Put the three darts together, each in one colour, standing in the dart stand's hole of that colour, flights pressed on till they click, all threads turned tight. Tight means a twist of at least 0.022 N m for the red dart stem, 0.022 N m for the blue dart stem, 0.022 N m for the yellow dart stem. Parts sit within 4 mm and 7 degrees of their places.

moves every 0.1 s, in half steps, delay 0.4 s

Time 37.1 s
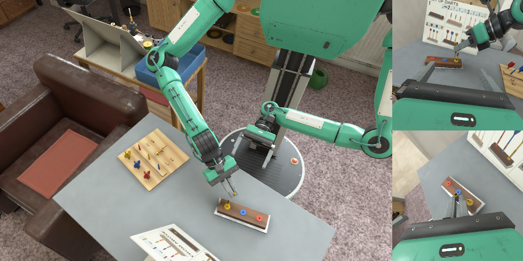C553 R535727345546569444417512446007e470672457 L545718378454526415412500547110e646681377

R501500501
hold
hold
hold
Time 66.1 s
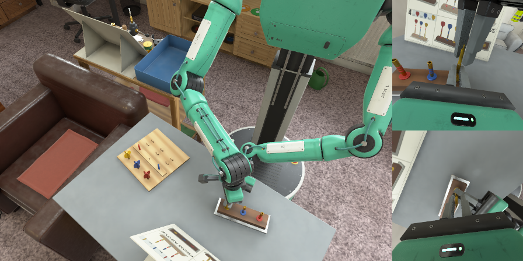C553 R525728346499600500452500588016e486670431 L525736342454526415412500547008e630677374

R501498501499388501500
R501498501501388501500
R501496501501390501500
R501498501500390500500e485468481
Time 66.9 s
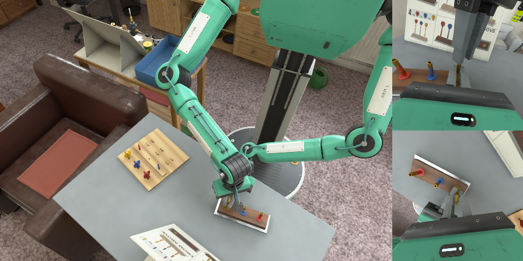C553 R525728346500600500412500453016e477657424 L525736342454526415412500547008e630677374

R501498501500388500500e495470482
R501498501501388501500
R501498501499390501500
R503498503499388501500
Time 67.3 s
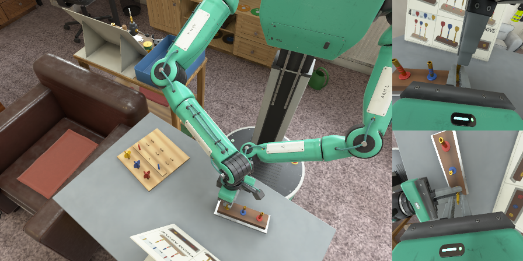C553 R525728346500600500486500401016e475651422 L525736342454526415412500547008e630677374

R501498501499388501500
R503498500500388500500
R501498501500390500500e499474483
R501496501499390501500
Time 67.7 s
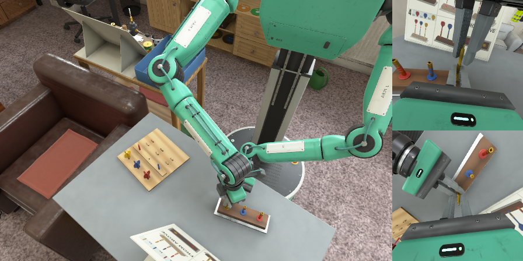C553 R525728346500600500564500423016e474646419 L525736342454526415412500547008e630677374

R501498501499396501484
R503498503500434500500
hold
hold
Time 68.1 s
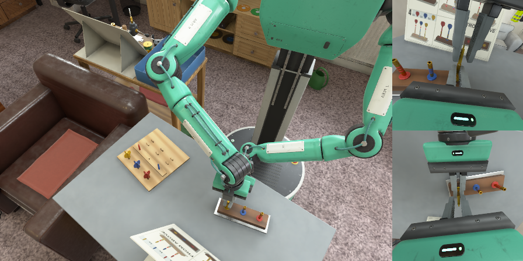C553 R525728346500600500599500486016e473640416 L525736342454526415412500547008e630677374

R500498503500500500500
hold
hold
R501498501501546501500
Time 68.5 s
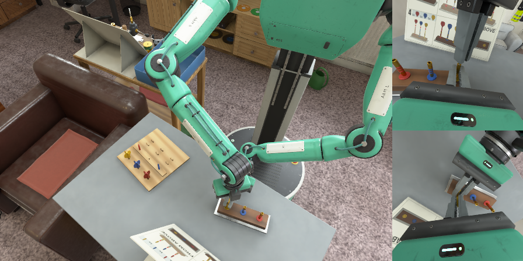C553 R525728346500600500597500525005e473639415 L524736342454526415412500547008e630677374

R501498501500594500500
R499498501500610500500e505518507
R499498501500610500500
R499498501500612500500
R497498500501612501500
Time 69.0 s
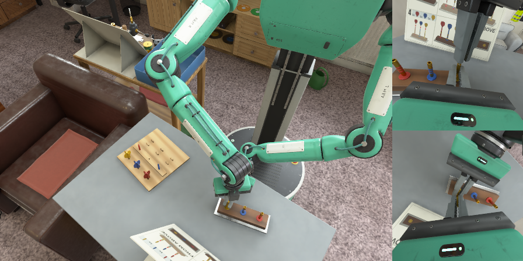C553 R526728346500600500600500492005e473641416 L524736342454526415412500547008e630677374

R496498502501612501500
R496498502501612501500e506520508
R495498503501612501500
R495498503501612501500
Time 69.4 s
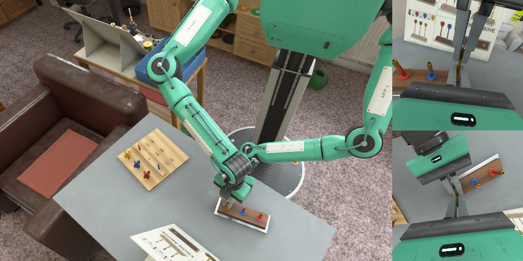C553 R526728346500600500561500421005e474646419 L524736342454526415412501548008e630677374

R496500504501612501500
R496500504501612501500
R495500506503610500500e513522509
R495500506503610500500e512520508
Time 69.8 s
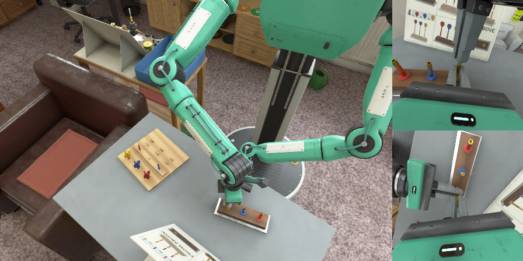C553 R526728346501600499472499404005e475651421 L524736342454526415412501548008e630677374

R496500507503612500500
R496500507503612500500
R498500509504612501500
R499500507504612501500
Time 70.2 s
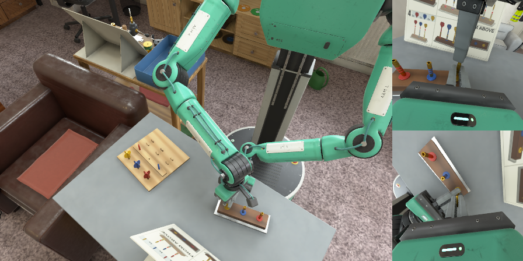C553 R526728346501600499415500447005e477657424 L524736342454526415412501548008e630677374

R499500507503610500500e523526510
R499500507503610500500
R499500507503612500500
R500500506503612500500
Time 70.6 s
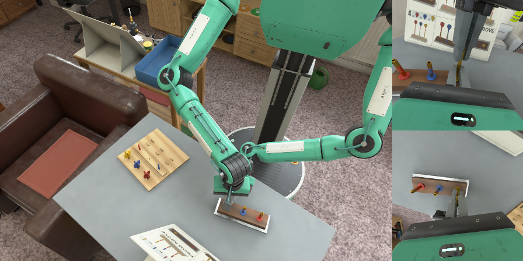C553 R525728346500600499404500528005e481664428 L524736342454525415412501548008e630677374

R500500506501610499500e529530510
R502500504501610499500
R502500504503610500500
R502500504501604501510
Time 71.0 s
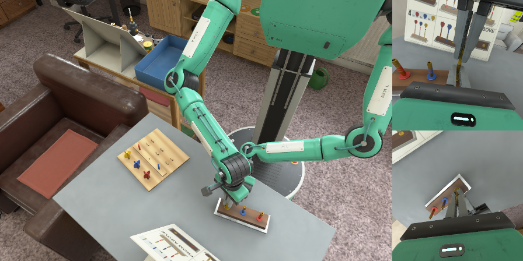C553 R525728346500600500457500590005e487670431 L524736342454526415412500547008e630677374

R502500504501566501500e523514504
R503498503500524500500
hold
R501498501500492500500
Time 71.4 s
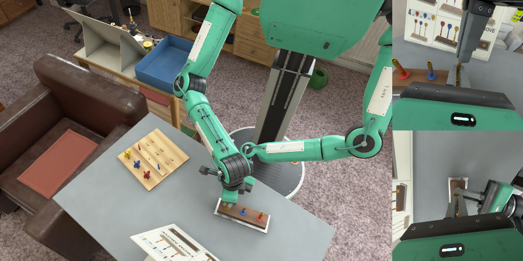C553 R525728346500600500535500594011e494677434 L525736342454526415412500547008e630677374

R501498501500452500500
R501498501499410501500
R501498501499392501500e465466482
R501498501501390501500
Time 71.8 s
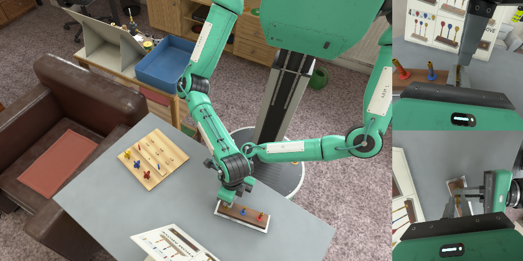C553 R525728346500600500543500590015e495677434 L525736342454526415412500547008e630677374

R501496501501390501500
R501498501500390500500
R501498501500388500500e472466480
R501498501500388500500
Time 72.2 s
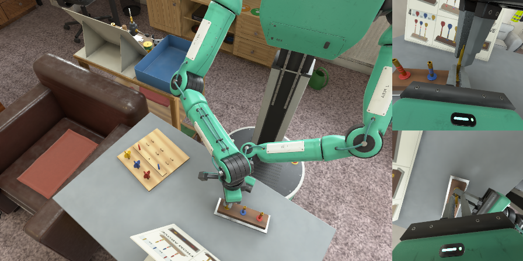C553 R525728346500600500471500596015e488671431 L525736342454526415412500547008e630677374

R501496501500388500500
R503498503500390500500
R501498501499390501500
R501498501499390501500e485466481
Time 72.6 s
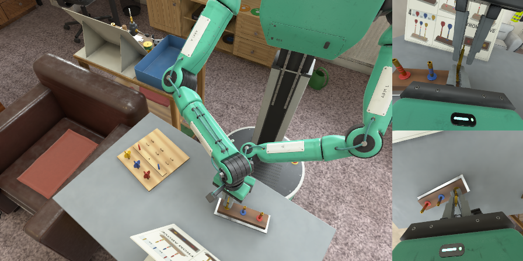C553 R525728346500600500410500543015e482664428 L525736342454526415412500547008e630677374

R503496500499388501500
R503496500500388500500
R503498503501388501500
R500498503500388503500
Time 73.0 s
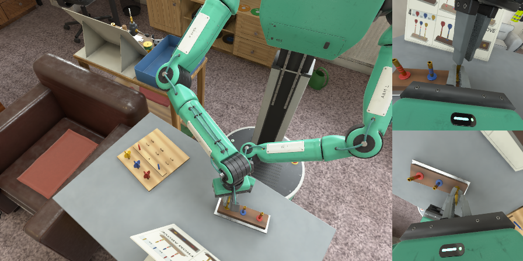C553 R525728346500600500407500462015e478658425 L525736342454526415412500547008e630677374

R501498501499390501500
R501498501500390500500e492470482
R501498501500388500500
R501498501499388501500
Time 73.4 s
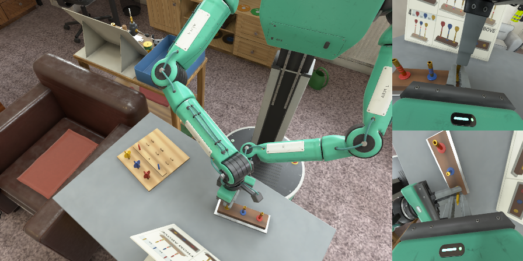C553 R525728346500600500476500403015e476652422 L525736342454526415412500547008e630677374

R501498501499390501500
R501496501499390501500
R503498503500388500500
R501498501501388501500e502474483
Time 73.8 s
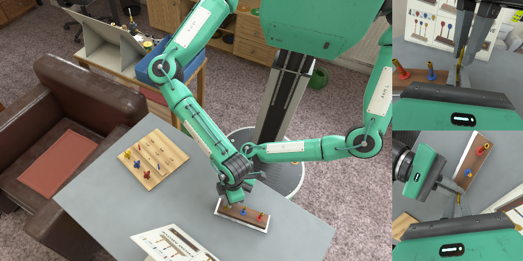C553 R525728346500600500548500412015e474646419 L525736342454526415412500547008e630677374

R503498500499390501500
R503496500499396501500
R502498504500434500500
hold
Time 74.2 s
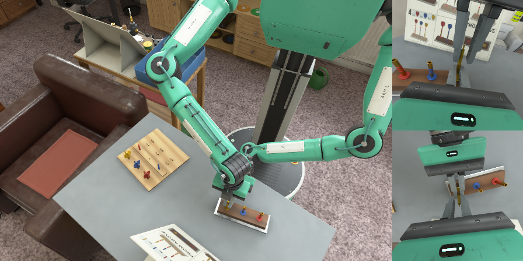C553 R525728346500600500599500486015e473642417 L525736342454526415412500547008e630677374

hold
R501498501500500500484
hold
R500498500
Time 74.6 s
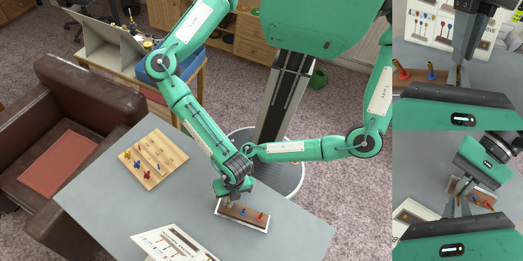C553 R525728347500600500597500526015e473639415 L525736342454526415412500547008e630677374

hold
hold
hold
R500498500500548500500
R500498500500594500500e504514504
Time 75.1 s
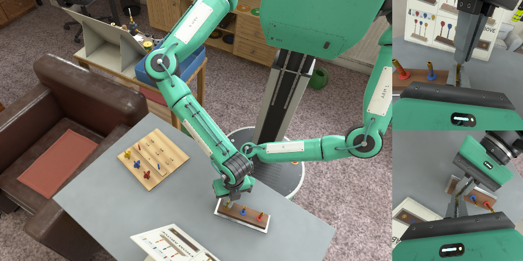C553 R525728347500600500597500526005e473639415 L524736342454526415412500547008e630677374

R500498500500610500500
R499498501500612500500
R497498500500614500500
R497500500501612501500
R496500502501612501500e507520507
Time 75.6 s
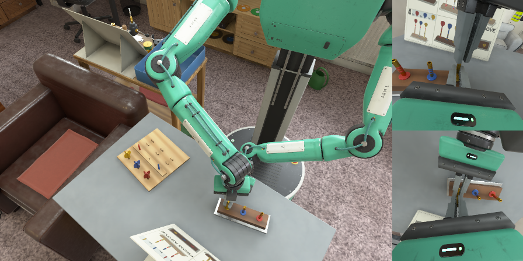C553 R526728346501600500593500462005e473642417 L524736342454527415412500547008e630677374

R496500502501614501500
R495500503501614501500
R495500503501614501500
R493500505501614501500
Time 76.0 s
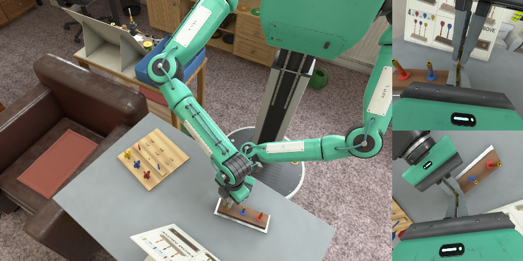C553 R526728346501600500535499406005e474647419 L524736342454526415412501548008e630677374

R495500506503614503500e510522509
R495500506504612501500e512522508
R495500506503612500500e515526510
R496500507503612500500e516528512
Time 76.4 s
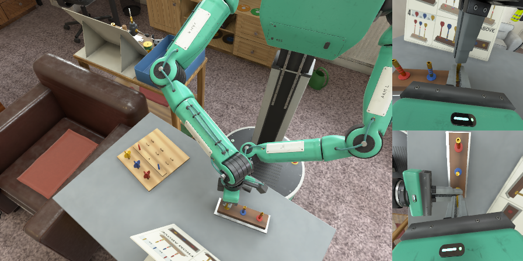C553 R526728346501600499462499407005e476653422 L524736342454526415412501548008e630677374

R498500509503612500500e518528510
R498500509503614500500e519530512
R498500509503614500500e522530511
R498500509504612498500e525530511
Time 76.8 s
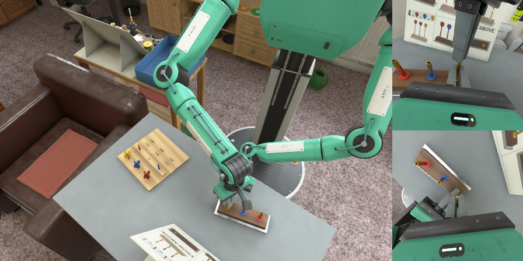C553 R526728345501600499403500475005e478658425 L524736342454526415412501548008e630677374

R501502508504612498500e526530510
R501502508503612500500
R502500507503612500500
R502500507503614500500
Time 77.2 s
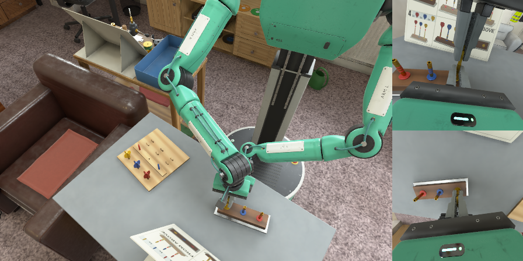C553 R525728346500600499412501547005e482664428 L524736342454525415412501548008e630677374

R502500507501614499500
R502500504501612499500e535528509
R502500504501604499510
R502500504503566500500
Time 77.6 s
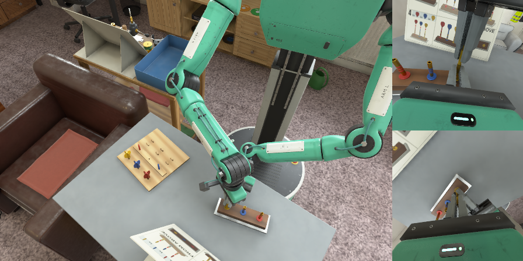C553 R525728346500600499486501599005e488671431 L525736342454526415412500547008e630677374

R503500503501524501500
hold
R501498501500494500500
R501498501500458500500
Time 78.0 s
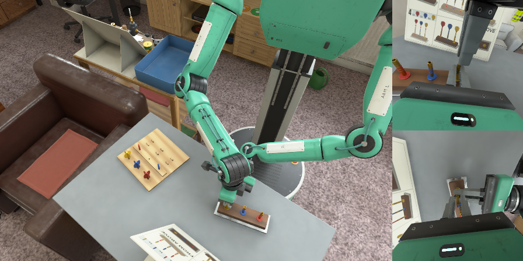C553 R525728346500600500545500589015e494677434 L525736342454526415412500547008e630677374

R501498501500418500500
R501498501499400501500e464468484
R501498501499396501500
R501496501500396500500
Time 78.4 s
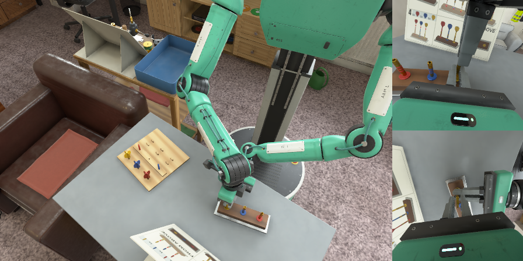C553 R525729346500600500533500594015e494676433 L525736342454526415412500547008e630677374

R501498501500398500500
R501498501500398500500
R500498503501398501500e478466480
R501496501500398500500
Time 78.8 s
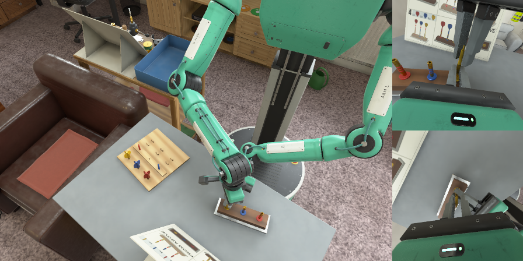C553 R525729346499600500458500591015e486670431 L525736342454526415412500547008e630677374

R501498501500398500500
R501498501499398501500
R501498501499398501500
R501498501501398501500e488468481
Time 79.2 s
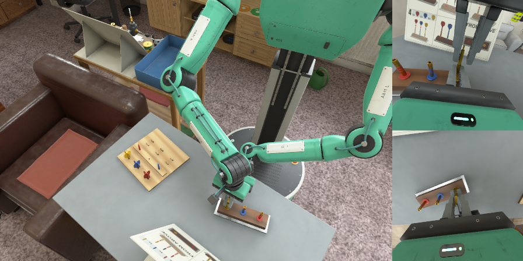C553 R525728346500600500407500536015e481663428 L525736342454526415412500547008e630677374

R503498500501396501500
R503496500499396501500
R503498503499398501500
R500498503500398500500
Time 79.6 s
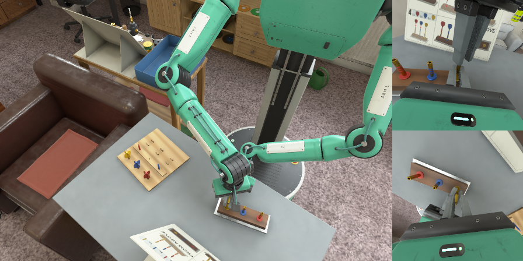C553 R525729347500600500408500461015e478658425 L525736342454526415412500547008e630677374

R501498501500398500500
R501498501499398501500e493472483
R501496501499398501500
R501496501501398501500
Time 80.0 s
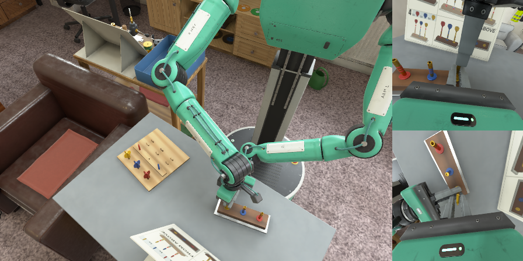C553 R525729346500600500461500408015e476652422 L525736342454526415412500547008e630677374

R501498501501398501500
R501498501499398501500
R501498501499404501500
R501498501500440500500
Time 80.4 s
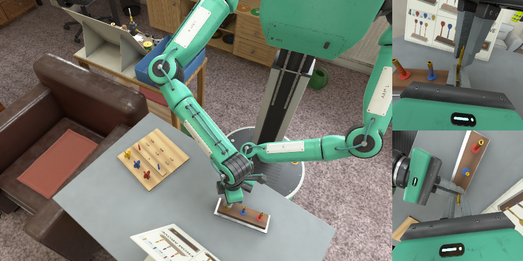C553 R525729346500600500545501411015e474647419 L525736342454526415412500547008e630677374

R501498501500478500500
hold
R501498501500500500484
hold
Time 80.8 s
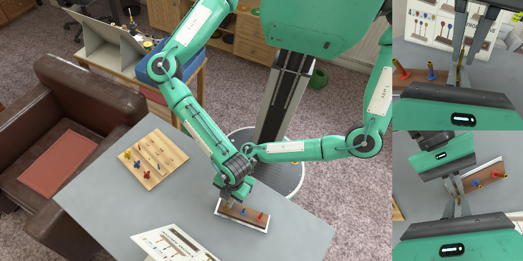C553 R525729346500600500585500447015e474644417 L525736342454526415412500547008e630677374

hold
hold
R499498504500508500500e501496496
R499498504500544500500
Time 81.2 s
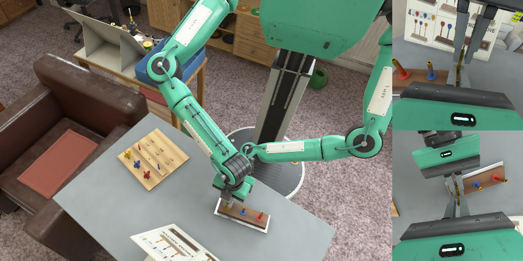C553 R526728346500600500586500449005e474644417 L524736342454526415412501547008e630677374

R499498504500582500500
R499498504501602501500
R499498504503604500500
R497500503503604500500e507520507
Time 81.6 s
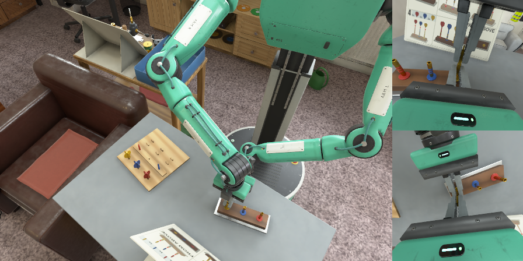C553 R526728346500600499573499432005e473644418 L524736342454526415412501548008e630677374

R497500503501604501500
R497498503501606501500
R499498504501606501500 L504498498
R499498504503604500500
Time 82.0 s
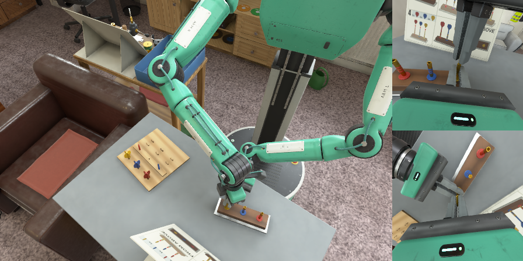C553 R526728346501600500515500401005e474648420 L524736342454526415412500548008e630677374

R499500504503604500500e512520508
R499500504503604500500
R498500506503604500500
R498500506501604501500
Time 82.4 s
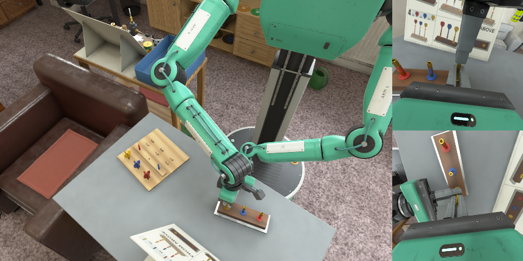C553 R526728346500600499434500425005e476654423 L524736342454526415412500548008e630677374

R498498506503604500500
R499498504503604500500
R499500504503606500500e519524509
R499500504501606499500
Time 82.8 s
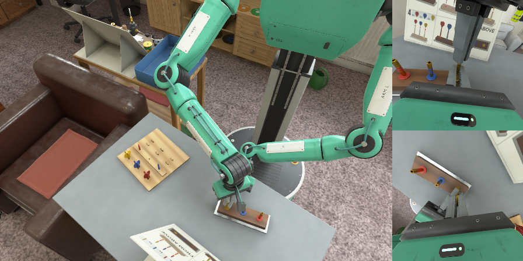C553 R526728346500600499402500483005e479659426 L524736342454526415412501548008e630677374

R499498504500604500500
R499498504501604501500
R499500504503606500500e527526508
R497500503501606499500
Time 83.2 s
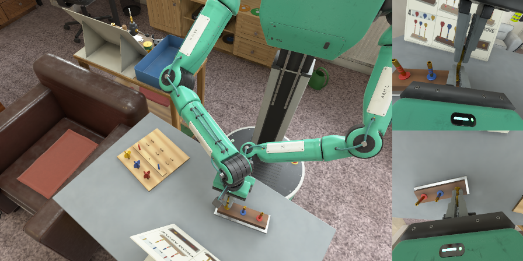C553 R526728346500600499417501556005e482665428 L524736342454526415412500548008e630677374

R497500503501606501500
R499500504501604501500
R499500504500598500500e532524509
R499500504500562500500
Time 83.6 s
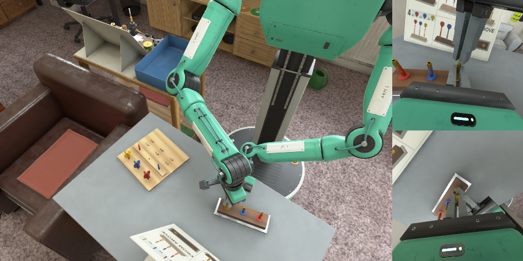C553 R526728346501600500480501598006e488671431 L524736342454526415412501548008e630677374

R499500504501524501500
hold
hold
R500498503500502500517 L504498498500498500518
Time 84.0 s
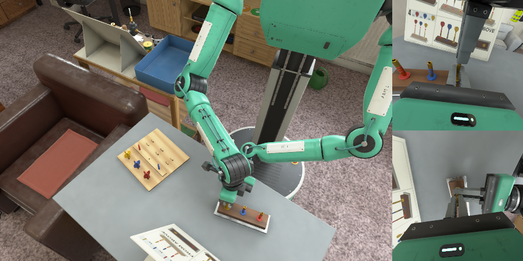C553 R526728346500600499542500591005e494676434 L524736342454526415412501548008e630677374

hold
L501498501
hold
hold
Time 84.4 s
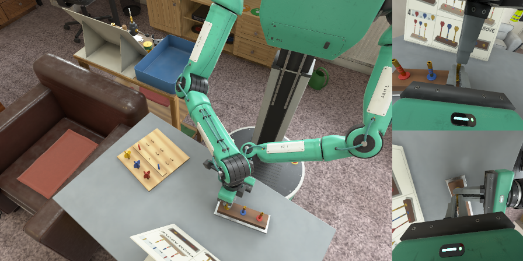C553 R525729346500600500544500590022e494677434 L525736341455526415412501547026e630677374

hold
R501482501 L507496514
R499464504500498500500 L517494526
R487446512500484500500 L536492532
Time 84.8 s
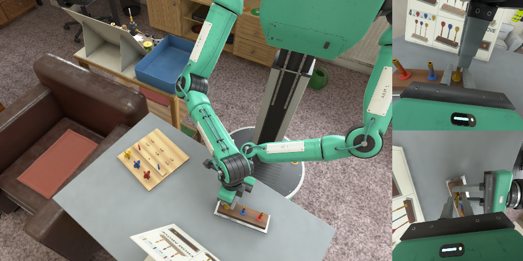C553 R525729346500600500545500589022e494677434 L525736342455526415412501547026e630677374

R469442523501466501500 L554492526
R446462537500444503500 L563496505e553494480
R427490550500426500500 L563500481e551486476
R418506553500418500500 L547500477e540488482
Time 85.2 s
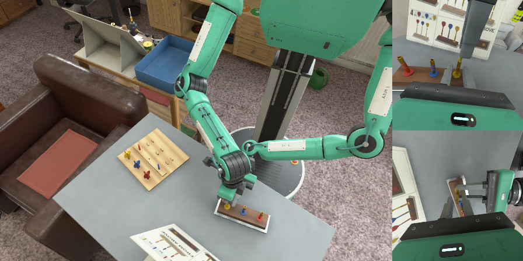C553 R523720348500600500537500593022e491675434 L530735347455526415412500547026e634678374

R418510553500416500500 L529500488
R420512554501416501500 L514498496
R418514553501416501500e432458552 L506498500
R420518552500416500500e438456552 L503498500
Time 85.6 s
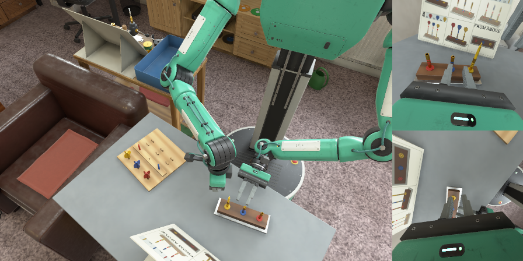C553 R507718358500600499483500598022e476670443 L541735344455526415412500547026e645676370

R420522552500416500500
R422526551500416500500
R424528550500416503500
R425528551500414503500
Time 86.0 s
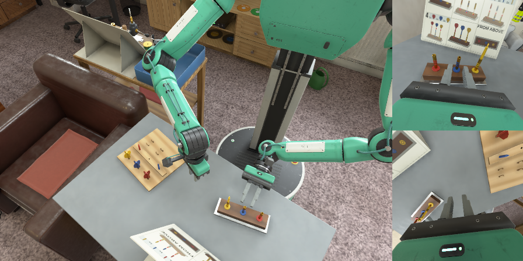C553 R489722369500600500428500569022e461661455 L542735343455526415412501547026e646676370

R425530551500416500500
R431528545500424500500
R443524537499436501500
R461516526500454503500
